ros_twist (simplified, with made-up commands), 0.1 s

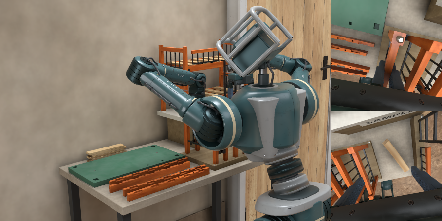R 328 -209 1002, -1 0 -100, 0 -100 0, 110. L 331 42 915, 0 0 -100, 0 -100 0, 12. Base. Camera -955 1172 1406, 78 -59 -23, -61 -79 -4

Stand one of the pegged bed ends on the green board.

right_twist: {linear: {x: 0.000, y: 0.000, z: 0.000}, angular: {x: 0.00, y: 0.00, z: 0.00}}
right_gripper: {position: 0.110}
left_twist: {linear: {x: 0.000, y: 0.000, z: 0.060}, angular: {x: 0.00, y: 0.00, z: 0.00}}
left_gripper: {position: 0.000}
cmd_vel: {linear: {x: 0.000, y: 0.000}, angular: {z: 0.00}}
